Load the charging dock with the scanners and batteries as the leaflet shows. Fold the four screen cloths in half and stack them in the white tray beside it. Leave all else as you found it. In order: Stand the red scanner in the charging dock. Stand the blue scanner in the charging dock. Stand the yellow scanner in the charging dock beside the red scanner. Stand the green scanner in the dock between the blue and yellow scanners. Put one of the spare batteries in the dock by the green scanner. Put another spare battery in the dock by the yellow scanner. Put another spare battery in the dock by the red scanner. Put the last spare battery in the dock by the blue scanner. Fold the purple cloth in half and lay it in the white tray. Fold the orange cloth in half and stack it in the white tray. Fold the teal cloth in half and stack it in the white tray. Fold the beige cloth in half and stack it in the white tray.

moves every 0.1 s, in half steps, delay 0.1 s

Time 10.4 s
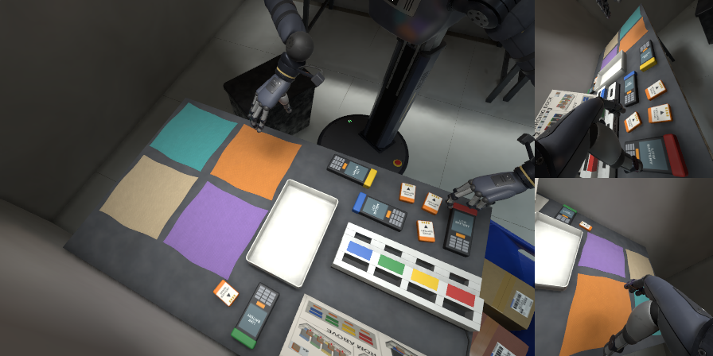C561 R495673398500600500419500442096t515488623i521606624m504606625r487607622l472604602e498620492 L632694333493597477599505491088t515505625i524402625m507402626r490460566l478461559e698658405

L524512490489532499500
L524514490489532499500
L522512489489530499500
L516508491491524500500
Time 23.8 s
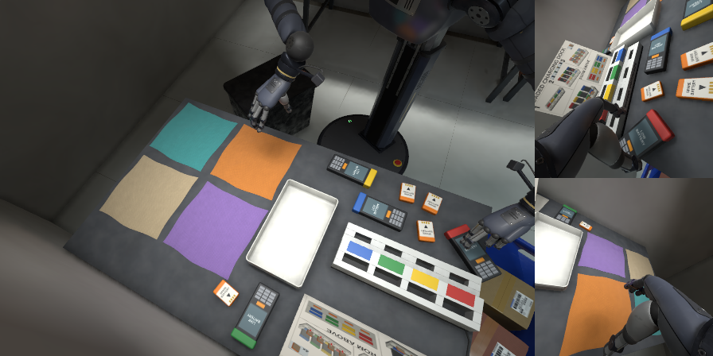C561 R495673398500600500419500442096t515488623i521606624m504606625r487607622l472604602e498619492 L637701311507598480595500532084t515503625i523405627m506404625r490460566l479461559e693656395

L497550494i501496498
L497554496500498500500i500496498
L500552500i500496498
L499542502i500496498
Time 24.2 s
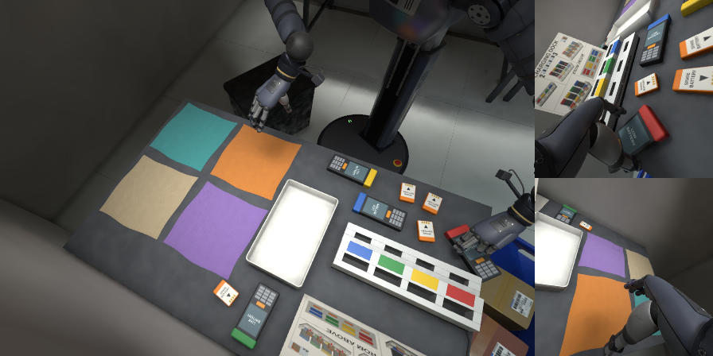C561 R495673398500600500419500442096t515488623i521606624m504606625r487607622l472604602e498619492 L636713310507598481594500534084t515503625i524405627m506404625r490460566l479461559e691659395

L499528502i501496498
L500514500i501495498
Li500495498
Li500495498
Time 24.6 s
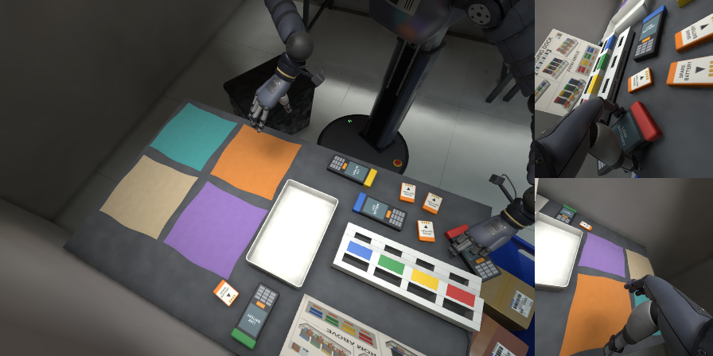C561 R495673398500600500419500442096t515488623i521606624m504606625r487607622l472604602e498619492 L636718310507598481594500534084t515503625i524405627m506404625r490460566l479461559e689661396

Li500496498
Lt500497500i500495498m500504500
Lt500489500i500503498m500512500
Lt500489500
Lt500491500m500505500
Lt500502500i500507499
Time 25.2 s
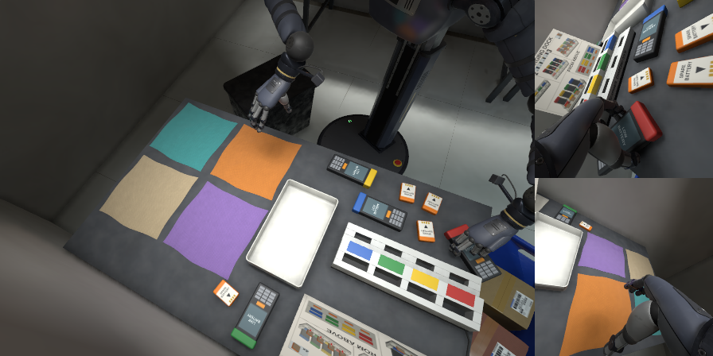C561 R495673398500600500419500442096t515488623i521606624m504606625r487607622l472604602e498619492 L636718310507598481594500534069t515494625i523408626m506414625r490460566l479461559e689661396

Lt500499500i500499500m500502500
Lt500494500i500500501m500505500r500499498l500500499
Lt500488500i500500501m500507500r500500497l500500497
Lm500506499l501500497
Lt500489500i500503500m500507499r500500497
Lr500500497l501499498
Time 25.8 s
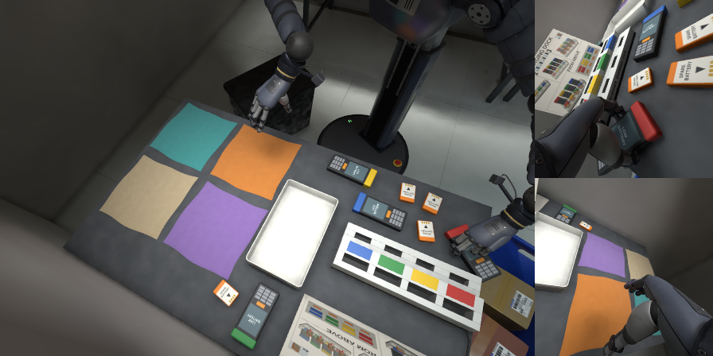C561 R495673398500600500419500442096t515488623i521606624m504606625r487607622l472604602e498619492 L637718310507598481594500534066t515493625i523410626m506414626r490460563l479461557e689661396

Ll500500498
Li500501500r500500497l500500498
Lt501486499i500502500m500509499l500500498
Lt501477497i500507500m500514498r500499497l500499498
Lt502472496i499510500m500516497l500499498
Lt501471495i499511499m500518496
L499496502t501471495i499511499m500519496r500499499l500499499
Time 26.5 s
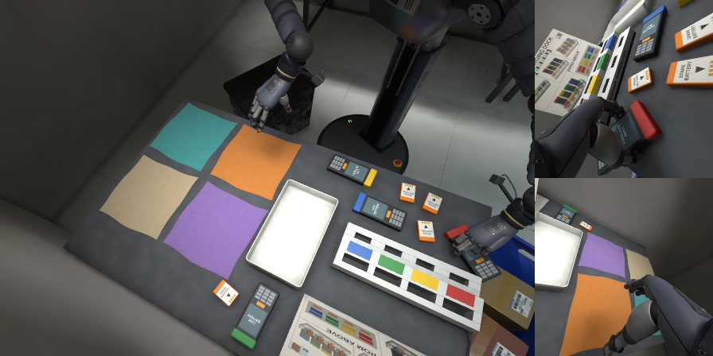C561 R495673398500600500419500442096t515488623i521606624m504606625r487607622l472604602e498619492 L637718310507598481594500534063t516491625i523413626m506414625r490459558l479459552e689661396

L499486502l500499499
L500470504t501473496i500510500m500518497r499499499
L499456506t500476497i500508500m500515497r499499499
L499446506t500480498i500506500m500514498
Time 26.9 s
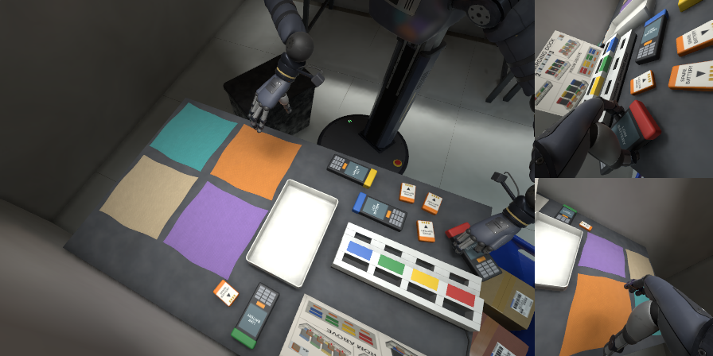C561 R495673398500600500419500442096t515488623i521606624m504606625r487607622l472604602e498619492 L636714311507598481594500534063t516491625i523413626m506414625r490458557l478458551e690661396

L499442506t499482498i500505500m500512498r500499499
L497446505t499484498r500499499
L497458505i500504500m500513498
L498470504i499505500
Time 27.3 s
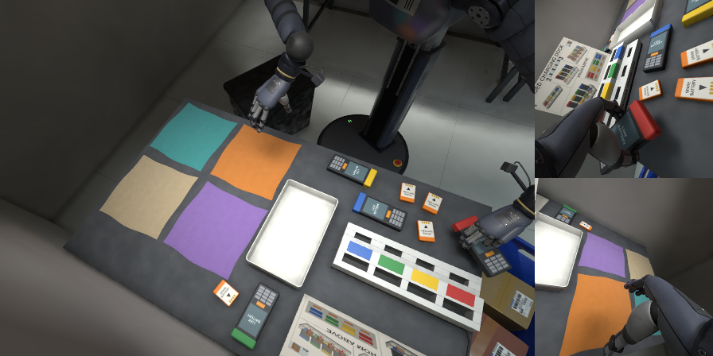C561 R495673398500600500419500442096t515488623i521606624m504606625r487607622l472604602e498619492 L636703312507598481594500534063t516491624i524413626m506414625r490457556l478458551e693657396

L499484502t500482499
Lt500481498i499506500m499514497
Lt500480498
hold
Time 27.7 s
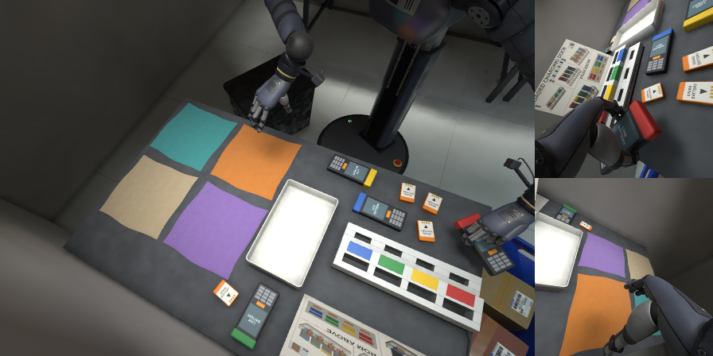C561 R495673398500600500419500442096t515488623i521606624m504606625r487607622l472604602e498619492 L636700312507598481594500534063t516492624i523413626m506414625r490457556l478458551e693656396

L499496502500498500500i500506500m500514498
L500486500504492502500
L499476497507486504500
L498468492510480507500
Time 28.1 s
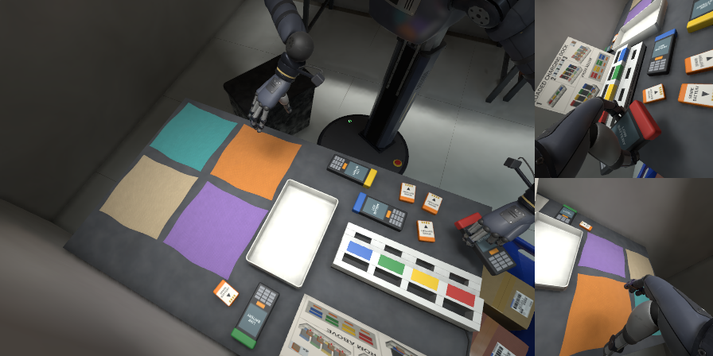C561 R495673398500600500419500442096t515488623i521606624m504606625r487607622l472604602e498619492 L636699312507598483593500538063t516492624i523413626m506414625r490457556l478458551e693656396

L496466491513476509500
L497464489516474509500
L497464489514474508500
L497466489514474508500t499481498i500505500
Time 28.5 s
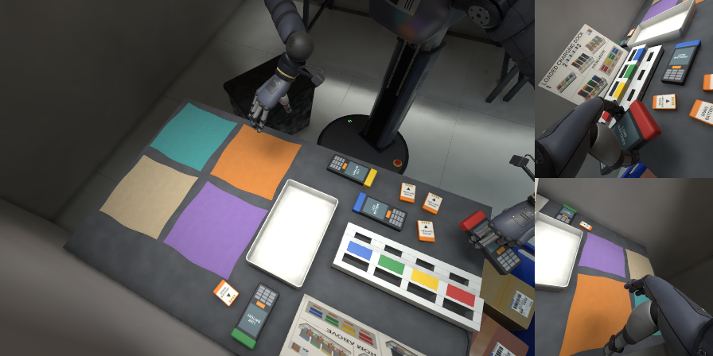C561 R495673398500600500419500442096t515488623i521606624m504606625r487607622l472604602e498619492 L635692310503600494584501554063t516492624i523413626m506414625r490457556l478458551e693654393

L496468491513474509500
L495468488512474511500
L495470488512474511500
L496472486512474511500
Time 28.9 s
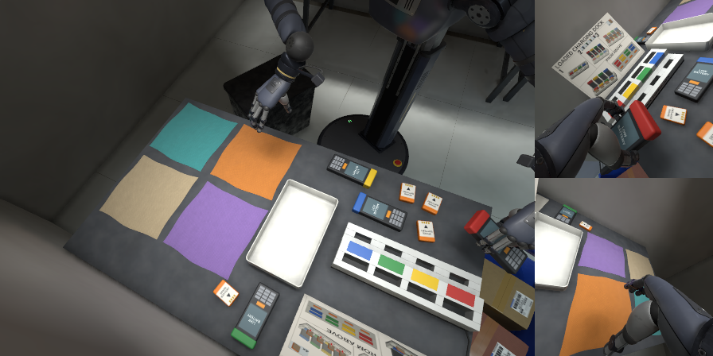C561 R495673398500600500419500442096t515488623i521606624m504606625r487607622l472604602e498619492 L634686308496600503572501569063t515492624i524413626m506414625r490457556l478458551e691653390

L496474486511474513500
L496474486508474514500e498494492
L496476486508476514500
L494478485508476514500
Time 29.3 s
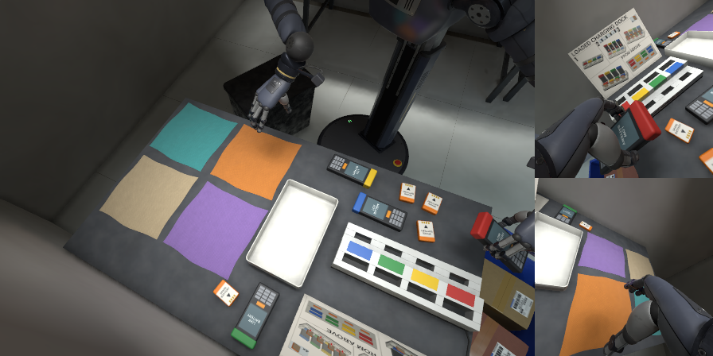C561 R495673398500600500419500442096t515488623i521606624m504606625r487607622l472604602e498619492 L633681305485598510558501582063t515491624i524413626m506414625r490457556l478458551e690652388

L494478485508474514500
L494480485508474514500
L494482485508474515500
L494484485505474516500
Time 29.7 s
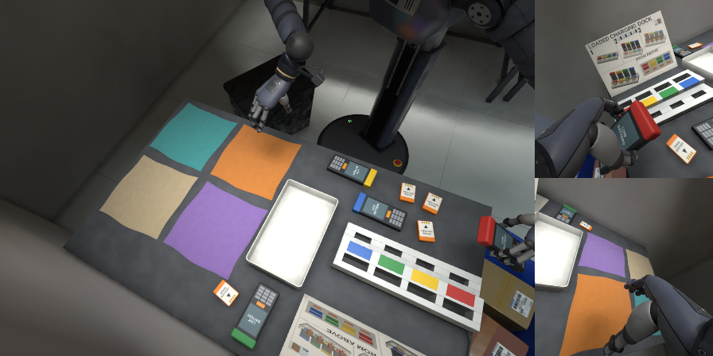C561 R495673398500600500419500442096t515488623i521606624m504606625r487607622l472604602e498619492 L631677302473595512542500591063t515491624i524413626m506414625r490457556l478458551e689652387

L494484485505474516500
L494486485505474516500
L494488485503474515500
L492488485503474515500
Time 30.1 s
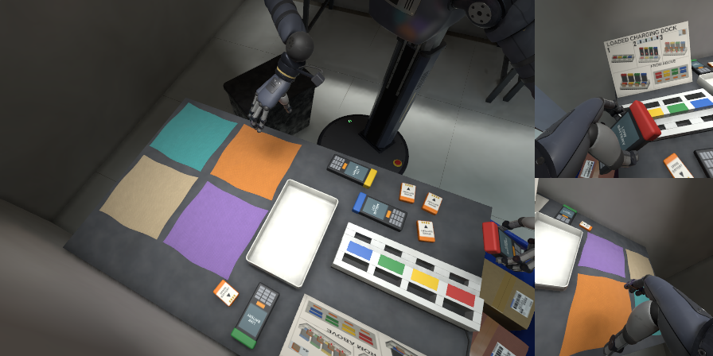C561 R495673398500600500419500442096t515488623i521606624m504606625r487607622l472604602e498619492 L629674298459591509523501597063t515491624i524413626m506414625r490457556l478458551e688654387

L494490485503476515500
L496494491501486510500t501481498
hold
hold
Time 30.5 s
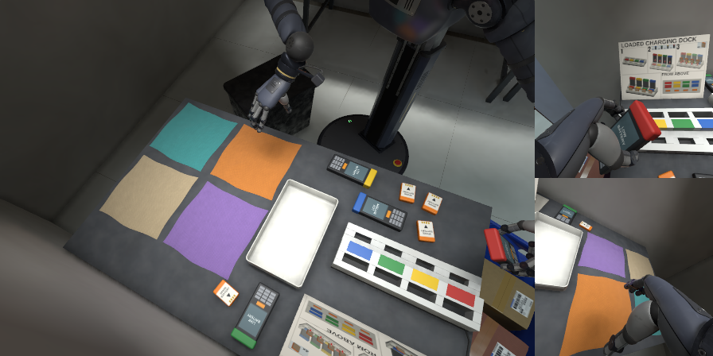C561 R495673398500600500419500442096t515488623i521606624m504606625r487607622l472604602e498619492 L628672295450587504510500600063t515491624i524413626m506414625r490457556l478458551e686656387

L501498503500500500500
L499498502501498503500
L496496495501488507500
L495496488500480512500
L492496485499476515500
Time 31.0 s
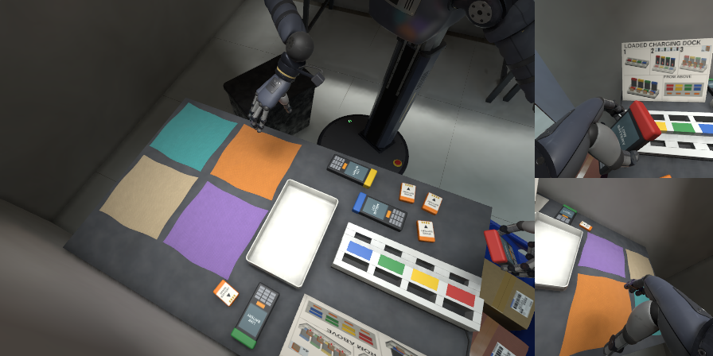C561 R495673398500600500419500442096t515488623i521606624m504606625r487607622l472604602e498619492 L627672295447585502504500600063t515491624i524413626m506414625r490457556l478458551e686657388

L492496485498474517500
L492496486498474517500t502482498e490520510
L492498486498474517500e486520508
L491498484498474517500e482524508
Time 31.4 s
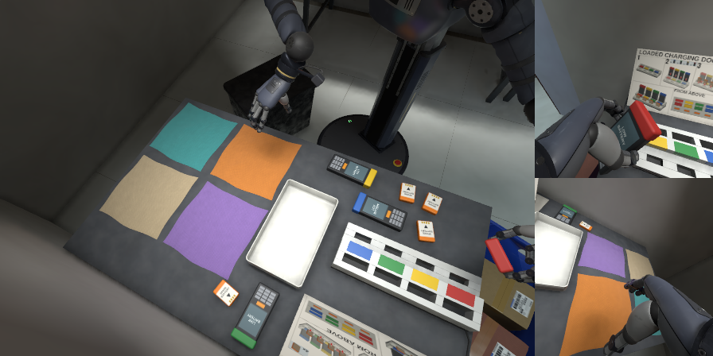C561 R495673398500600500419500442096t515488623i521606624m504606625r487607622l472604602e498619492 L625671291438578490485501599063t515492624i524413626m506414625r490457556l478458551e683661389

L491498484496474516500e476526507
L489500483496474516500m500513497e473528508
L488500484493474517500t501482499e470530509
L490502485491474516500
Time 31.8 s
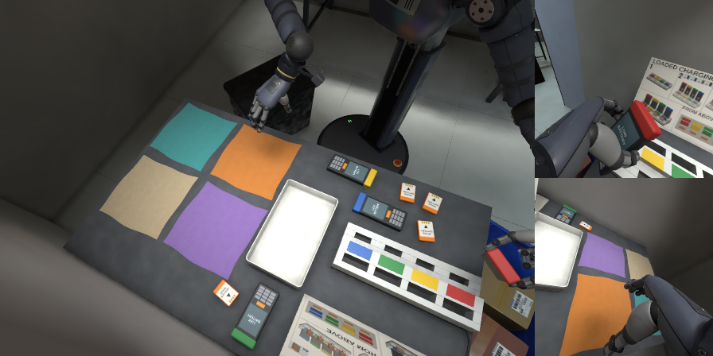C561 R495673398500600500419500442096t515488623i521606624m504606625r487607622l472604602e498619492 L623671286432569475466500594063t516492624i524413626m506414625r490457556l478458551e678666391

L490502485492474514500
L489504483492472514500
L487504482491472516500t501479498i499505500
L486506483491474516500t501478498i499506501m500514498
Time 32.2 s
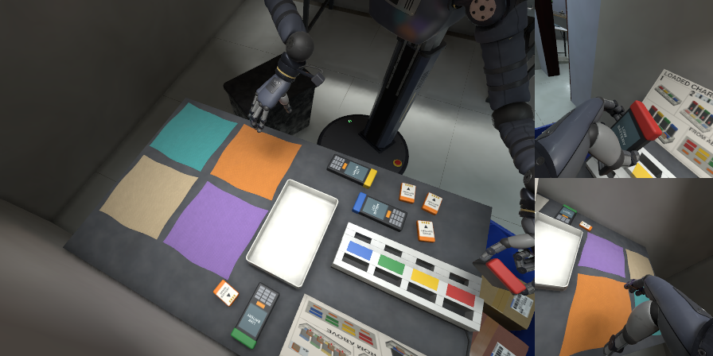C561 R495673398500600500419500442096t515488623i521606624m504606625r487607622l472604602e498619492 L620672282431559458448501586063t516492624i523413626m506415625r490457556l478458551e670674393

L488506484491474513500
L489506483489474512500i500506500
L487506482489474512500t501473496i500509499m500517496
L485508482487474511500t501471496i500510500m500518496
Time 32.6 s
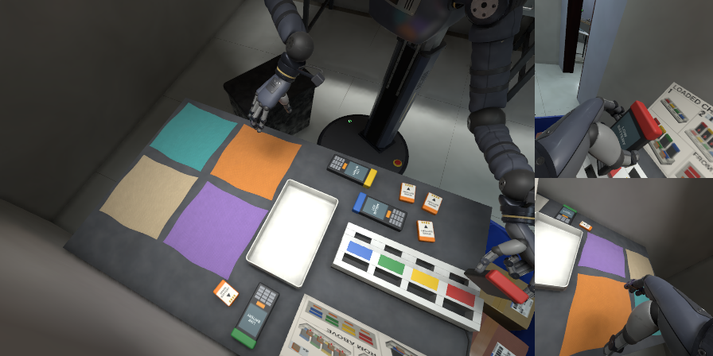C561 R495673398500600500419500442096t515488623i521606624m504606625r487607622l472604602e498619492 L618673277435549441433501574063t516492624i523413626m506414625r490457556l478458551e656680395

L485508482487474511500i500510500
L485508482487474511500t501473496i500509500m500517496
L485506481485474510500t502474497i500508500m500516497
L485510481485472510500t502475497i499507500
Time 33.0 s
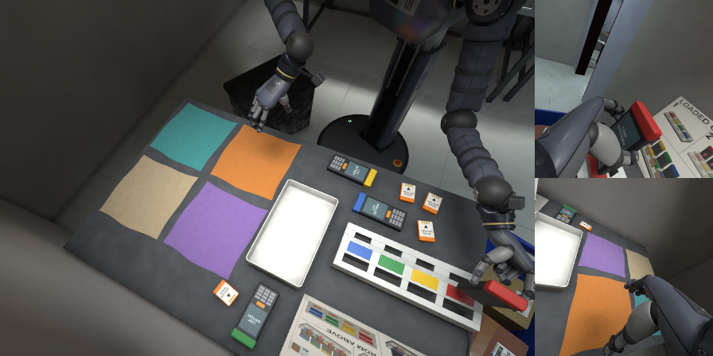C561 R495673398500600500419500442096t515488623i521606624m504606625r487607622l472604602e498619492 L615675273443539428422501562063t515492624i523414626m506414625r490457556l478458551e639684397

L485510481485474510500t502476497m500515497
L485508485489480508500t502477497
L490504490493486505500i500506500
L496502495496492503500
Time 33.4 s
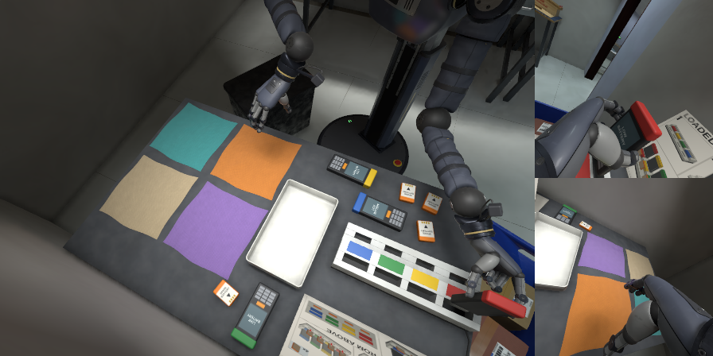C561 R495673398500600500419500442096t515488623i521606624m504606625r487607622l472604602e498619492 L612677268455527415412500547063t515492624i523414626m506414625r490457556l478458551e619683398

hold
hold
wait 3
L501496503t502478498
hold
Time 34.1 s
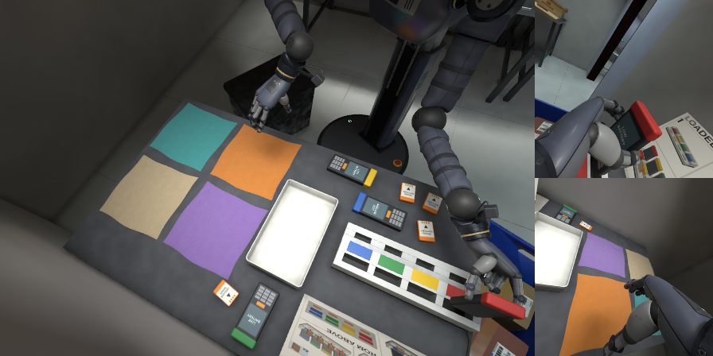C561 R495673398500600500419500442096t515488623i521606624m504606625r487607622l472604602e498619492 L612677268457526414411500545063t515492624i523414626m506414625r490457556l478458551e615682398

hold
hold
L501510503497500501500t502475497i500507500e502504505
L502522505492500502500t502474497i500508500m500516497e499506511
L502528508491500504500e492504514
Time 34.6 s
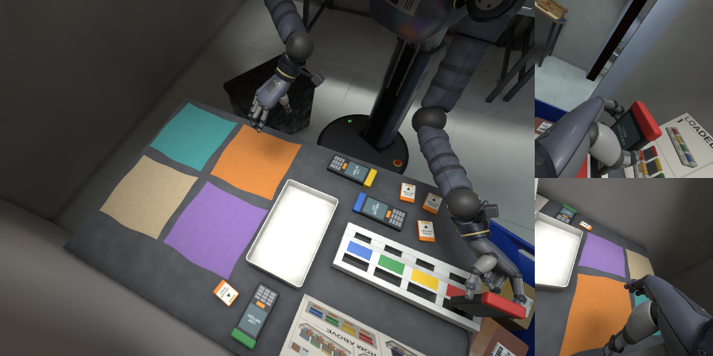C561 R495673398500600500419500442096t515488623i521606624m504606625r487607622l472604602e498619492 L612677268457525413411500545063t515492624i523414626m506415625r490457556l478458551e616682399

L501526507492500502500e489502512
L500516504
L499504502497500501500t502476497i499507500m500515497
hold
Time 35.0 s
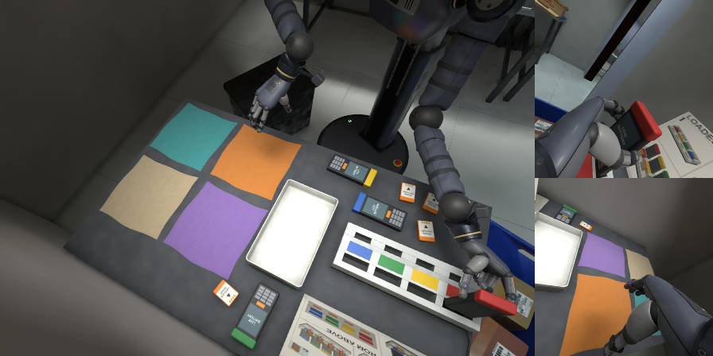C561 R495673398500600500419500442096t515488623i521606624m504606625r487607622l472604602e498619492 L612683269456520412411501545063t515492624i523414626m506415625r490457556l478458551e614683401

hold
L501502503
L499508502
L500510500
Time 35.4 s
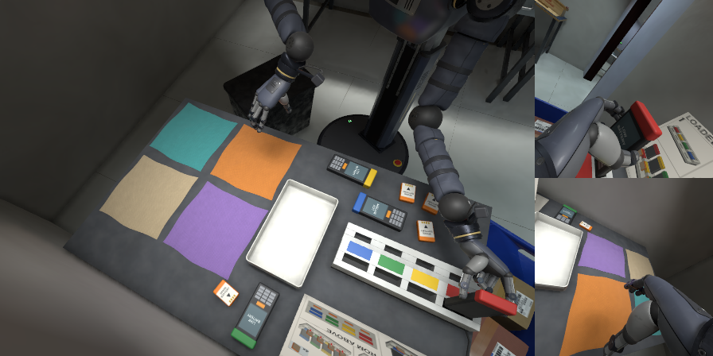C561 R495673398500600500419500442096t515488623i521606624m504606625r487607622l472604602e498619492 L612683269456520412411501545063t515492624i523414626m506415625r490457556l478458551e614683401

L500508500
L502508501
L499508502
L499504502
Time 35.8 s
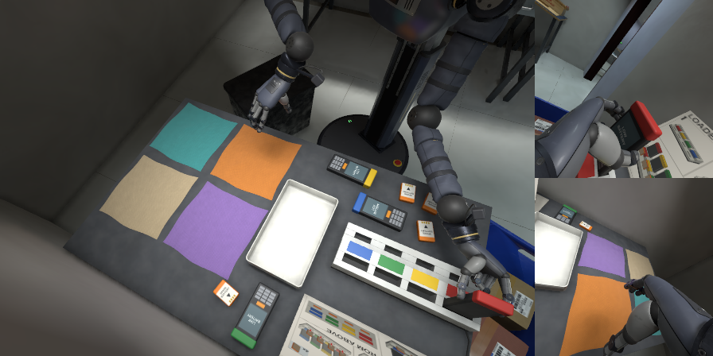C561 R495673398500600500419500442096t515488623i521606624m504606625r487607622l472604602e498619492 L612685269456520412411501545063t515492624i523414626m506415625r490457556l478458551e613682401

hold
hold
L502508501
L502516501
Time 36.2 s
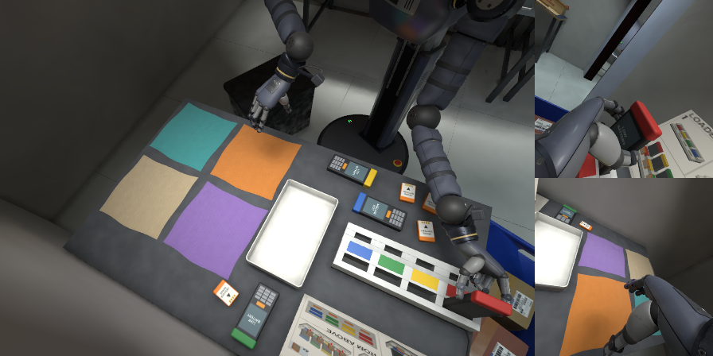C561 R495673398500600500419500442096t515488623i521606624m504606625r487607622l472604602e498619492 L612686269456520412411501545063t515492624i523414626m506415625r490457556l478458551e612682402

L500520500
L499520502
L501520503e494498499
L499518502e498498499
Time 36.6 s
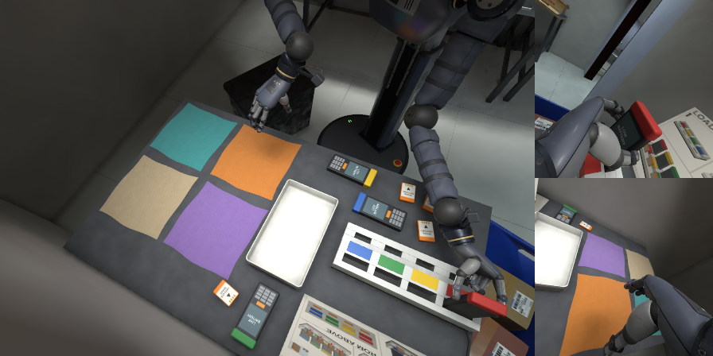C561 R495673398500600500419500442096t515488623i521606624m504606625r487607622l472604602e498619492 L612691269456520412411501545063t515492624i523414626m506415625r490457556l478458551e610681401

L500510500e501500498
Le501500498
hold
hold
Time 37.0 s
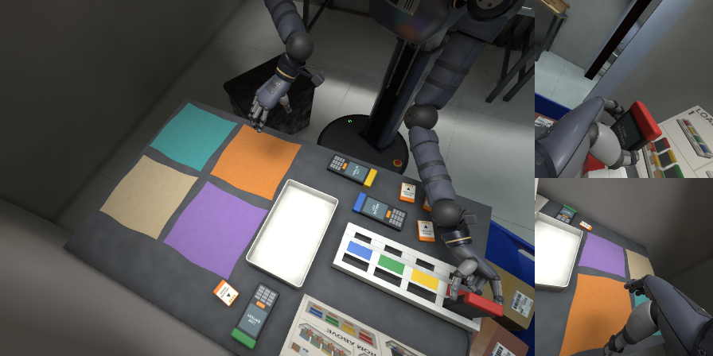C561 R495673398500600500419500442096t515488623i521606624m504606625r487607622l472604602e498619492 L612693269456520412411501545063t515492624i523414626m506415625r490457556l478458551e610681401

L502500501
L502502501
L500502500
L499502502
L499504502
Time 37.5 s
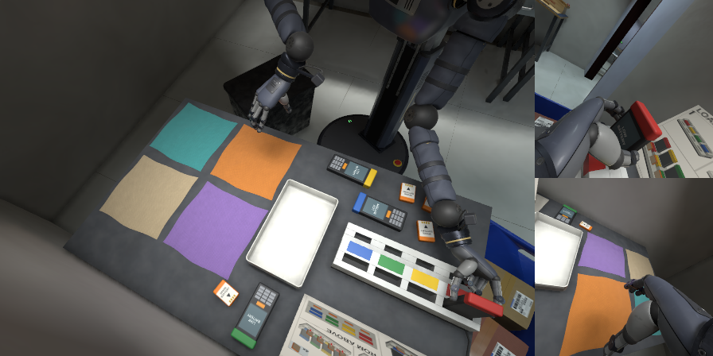C561 R495673398500600500419500442096t515488623i521606624m504606625r487607622l472604602e498619492 L612694269456520412411501545063t515492624i523414626m506414625r490457556l478458551e610681401

Le506502501
L499504502t501477497i500506500
hold
L500504500
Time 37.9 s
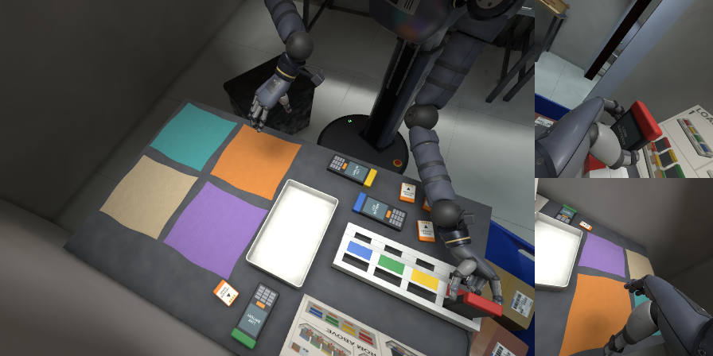C561 R495673398500600500419500442096t515488623i521606624m504606625r487607622l472604602e498619492 L612694269456519412411501545063t516492624i523414626m506414625r490457556l478458551e610681401

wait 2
L500504500t500478498i500506500
L500506500t500479498m499514498
L500508500
L500510500
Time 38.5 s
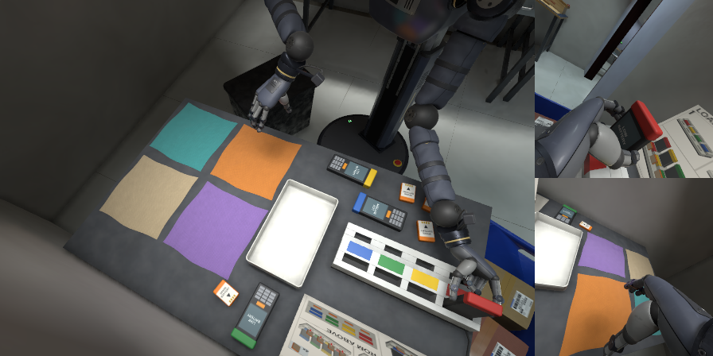C561 R495673398500600500419500442096t515488623i521606624m504606625r487607622l472604602e498619492 L612694269456519412411501545063t516492625i524414626m507414625r490457556l478458551e610681401

hold
L500512500e511506501
Le513506500
hold
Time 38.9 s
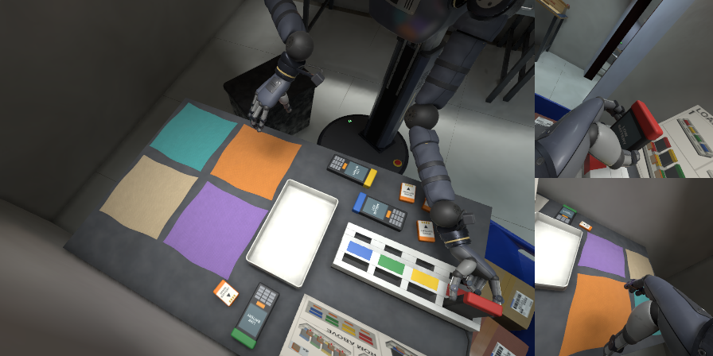C561 R495673399500600500419500442096t515488623i521606624m504606625r487607622l472604602e498619492 L612694269456519412411502545063t517492625i524414626m507414625r490457556l478458551e611681401

Lt499478497m499515497
hold
L500510500
L500508500
L500504500
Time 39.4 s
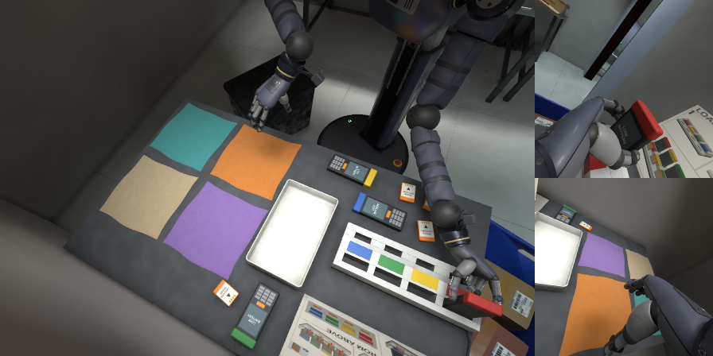C561 R495673399500600500419500442096t515488623i521606624m504606625r487607622l472604602e498619492 L612694269456519412411502545063t517492624i524413626m507414625r490457556l478458551e612681401

L500502500
L500498500t499479498m499514498
L500496500
L500494500
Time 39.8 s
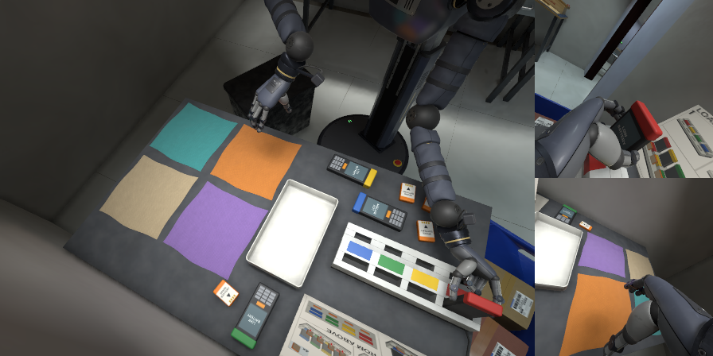C561 R495673398500600500419500442096t515488623i521606624m504606625r487607622l472604602e498619492 L612694269456520412411501545063t515492624i524414626m506414625r490457556l478458551e611682401

L500492500
L500490500
hold
hold
